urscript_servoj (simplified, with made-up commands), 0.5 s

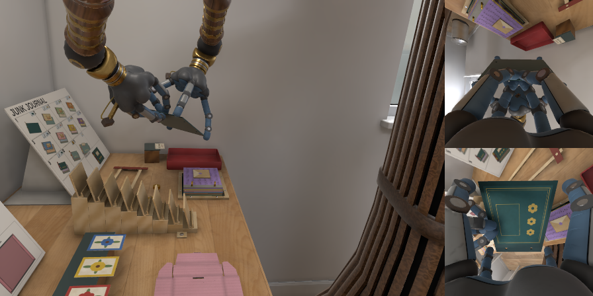R joints -49 92 125 118 129 86 -100, 620 -101 217, 26 51 -82, -89 -22 -41, 195, tips 0 -116 176, 116 0 176, 0 115 176, -115 0 176. L joints 32 79 -111 82 -38 54 42, 643 -50 249, -33 -73 -59, 82 9 -57, 3, tips 0 11 177, 11 1 177, 0 -11 178, -12 0 177. Torso joints 504. Base. Camera 318 795 434, 15 -94 -30, -98 -18 6
right: servoj([-0.8469, 1.6132, 2.1776, 2.0581, 2.2553, 1.4968, -1.7465])
right: rq_move(0)
right: set_thumb([0.000, -0.116, 0.176])
right: set_index([0.116, 0.000, 0.176])
right: set_middle([0.000, 0.115, 0.176])
right: set_ring([-0.115, 0.000, 0.176])
left: servoj([0.5515, 1.3812, -1.9387, 1.4242, -0.6709, 0.9383, 0.7401])
left: rq_move(252)
left: set_thumb([0.000, 0.011, 0.177])
left: set_index([0.011, 0.001, 0.177])
left: set_middle([0.000, -0.011, 0.178])
left: set_ring([-0.012, 0.000, 0.177])
set_torso([0.504])
set_base([0.000, 0.000, 0.0000])

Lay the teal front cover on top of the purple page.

right: servoj([-0.8484, 1.6139, 2.1777, 2.0599, 2.2566, 1.4962, -1.7470])
right: rq_move(14)
right: set_thumb([0.000, -0.103, 0.179])
right: set_index([0.102, 0.000, 0.179])
right: set_middle([0.000, 0.102, 0.179])
right: set_ring([-0.101, 0.000, 0.179])
left: rq_move(255)
left: set_thumb([0.000, -0.011, 0.162])
left: set_index([-0.017, -0.005, 0.155])
left: set_middle([0.011, 0.014, 0.160])
left: set_ring([0.009, 0.013, 0.162])
set_base([0.000, 0.000, -0.0001])
